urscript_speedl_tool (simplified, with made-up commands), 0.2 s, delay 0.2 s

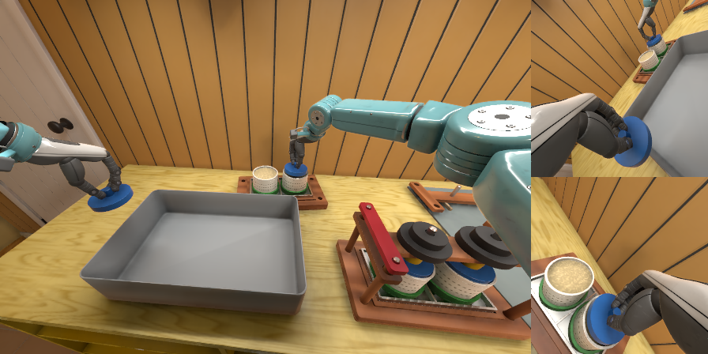R 109 331 542, -1 100 -7, -26 7 96, 11, tips 15 32 124, 21 58 125, 4 58 125. L -358 257 307, 0 100 0, -36 0 -93, 11, tips 16 -33 124, 21 -59 125, 5 -58 125. Base. Head -8 36. Camera 477, 0 59 81, 100 0 0

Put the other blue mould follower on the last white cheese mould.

right: speedl(in_tool([0.002, -0.003, 0.017, -0.08, -0.07, 0.00]), a=5)
right: rq_move(255)
right: set_thumb([0.000, 0.000, 0.000])
right: set_index([0.000, 0.000, 0.000])
right: set_middle([0.000, 0.000, 0.000])
left: speedl(in_tool([0.000, 0.000, 0.000, 0.00, 0.00, 0.00]), a=5)
left: rq_move(255)
left: set_thumb([0.000, 0.000, 0.000])
left: set_index([0.000, 0.000, 0.000])
left: set_middle([0.000, 0.000, 0.000])
set_base([0.000, 0.000, 0.00])
set_head([0.00, 0.00])
